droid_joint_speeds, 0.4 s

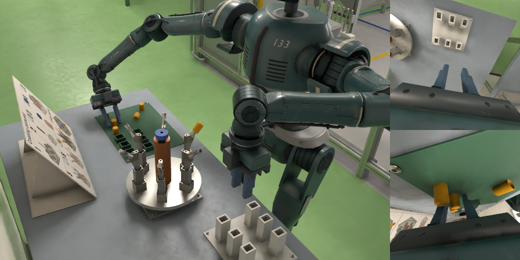R joints 64 66 -107 49 -24 74 -127, 411 -473 21, 8 70 -71, -99 12 0, 34. L joints 116 55 -109 97 -75 91 33, 471 299 293, 0 1 -100, 11 99 1, 31. Torso joints 456. Base. Camera 945 751 895, -50 -65 -57, -80 60 1

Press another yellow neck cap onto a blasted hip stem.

[0.00, 0.00, 0.00, -0.01, 0.00, 0.00, 0.00, 1.00, 0.00, 0.00, 0.00, 0.00, 0.00, 0.00, 0.00, 0.72, 0.000, 0.000, 0.000, 0.000]
